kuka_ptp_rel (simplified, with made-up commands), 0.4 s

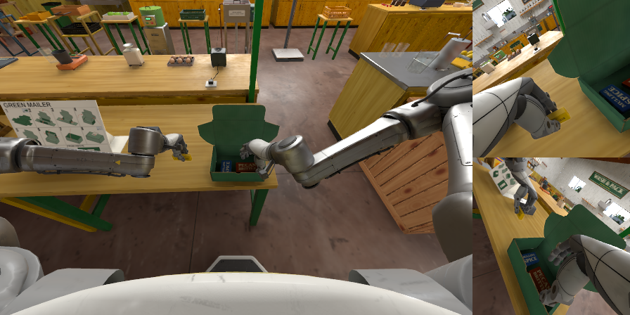R joints 83 56 -114 138 5 -56 102, 496 -57 964, 13 8 -99, 81 56 15, 63, tips 12 11 134, 25 91 136, 6 90 136, -11 91 131. L joints 61 72 -92 131 22 -58 100, 563 230 929, 1 -11 -99, -100 0 -1, 10, tips 16 -33 135, 25 -57 136, 7 -60 136, -12 -61 131. Torso joints 769. Base. Head 0 52. Camera 131 1 1461, 62 0 -79, 0 -100 0

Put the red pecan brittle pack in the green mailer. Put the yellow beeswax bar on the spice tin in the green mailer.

R: PTP_REL {A1 2.51, A2 5.91, A3 -2.72, A4 -1.75, A5 -6.11, A6 15.95, A7 -10.14}
R: GRIP(63.4)
L: PTP_REL {A1 2.44, A2 -11.11, A3 0.35, A4 -0.99, A5 1.12, A6 -9.45, A7 3.90}
L: GRIP(0.0)
SET_torso({t1 2.5})
